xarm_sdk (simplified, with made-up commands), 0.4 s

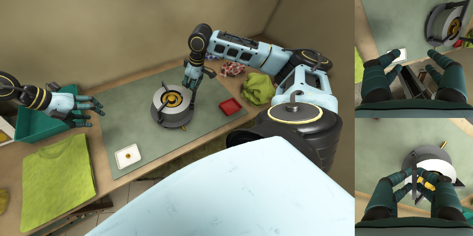R 438 -343 216, 3 1 -100, -35 94 0, 3, tips 19 -8 130, 19 11 131, -19 10 130, -19 -9 130. L 488 75 266, -5 -47 -88, -10 -88 47, 52, tips 19 34 131, 19 -34 131, -19 -34 131, -19 34 131. Base. Head -34 59. Camera 110 -39 664, 43 -29 -86, -56 -83 0
right.set_servo_cartesian([438.1, -343.4, 216.2, -179.8, 1.8, -159.6])
right.set_gripper_position(22)
right.move_thumb(18.6, -8.2, 130.0)
right.move_index(18.6, 10.9, 130.6)
right.move_middle(-18.6, 10.2, 130.1)
right.move_ring(-18.6, -9.0, 130.0)
left.set_servo_cartesian([487.9, 75.4, 266.0, 152.0, -0.2, -6.7])
left.set_gripper_position(396)
left.move_thumb(18.6, 34.1, 131.2)
left.move_index(18.6, -34.1, 131.5)
left.move_middle(-18.6, -34.1, 131.5)
left.move_ring(-18.6, 33.9, 131.3)
base.move(0.0, 0.0, 0.0)
head.move(-33.9, 59.0)

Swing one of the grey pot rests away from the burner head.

right.set_servo_cartesian([435.7, -358.9, 213.5, -179.7, 1.9, -216.2])
right.set_gripper_position(0)
right.move_thumb(18.6, 19.7, 112.0)
right.move_index(18.6, -29.4, 98.9)
right.move_middle(-18.6, -28.5, 99.3)
right.move_ring(-18.6, 28.7, 100.1)
left.set_servo_cartesian([487.8, 75.6, 266.1, 152.0, -0.2, -6.7])
left.set_gripper_position(400)
left.move_thumb(18.6, 34.4, 131.2)
left.move_index(18.6, -34.5, 131.5)
left.move_middle(-18.6, -34.5, 131.5)
left.move_ring(-18.6, 34.2, 131.5)
base.move(-0.1, -0.1, 0.0)
